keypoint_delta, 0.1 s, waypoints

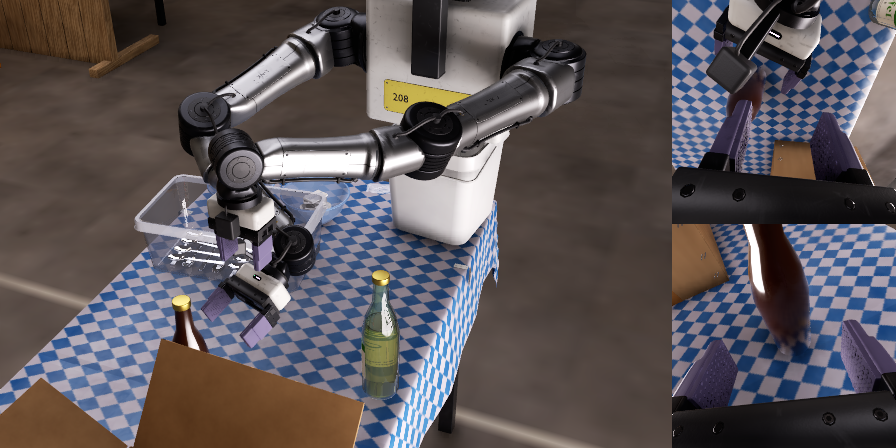R -206 907 1111, -64 41 -66, -72 0 70, 94. L -166 759 1103, 0 100 0, 87 0 -48, 54. Base. Camera 1058, -1 54 84, 100 3 0

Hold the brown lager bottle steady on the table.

R501499500499504502500504502 L500500500500499501500499500 B500500500
